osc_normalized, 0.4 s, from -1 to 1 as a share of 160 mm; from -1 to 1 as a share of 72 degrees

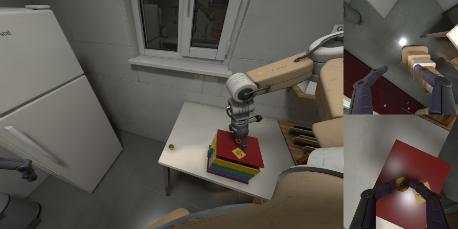R 255 -471 995, -12 -32 -94, -94 35 0, 22, tips 0 -16 145, 0 23 146. L 341 264 1166, 0 0 -100, 0 -100 0, 59, tips 0 38 146, 0 -38 146. Base. Head -26 43. Camera 91 -37 1479, 66 -32 -68, -44 -90 0

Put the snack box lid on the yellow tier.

[-0.002, 0.009, -0.089, 0.000, 0.000, 0.000, 0.88, 0.000, -0.006, 0.006, 0.000, 0.000, 0.000, 0.000, 0.000, 0.000, 0.000, 0.000, 0.000, 0.05, 0.000, 0.000, 0.000, 0.000, 0.000, 0.000, 0.000, 0.000, 0.000, 0.000, 0.000]
